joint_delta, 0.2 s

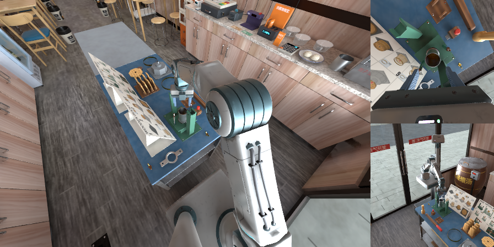R joints -76 43 -1 74 1 63 17, 206 596 993, -1 0 -100, 85 -53 -1, 70. Torso joints 537. Base. Head 56 59. Camera -38 207 1533, 29 43 -85, 83 -56 0

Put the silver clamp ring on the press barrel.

R501436526530480530427500 B500500500
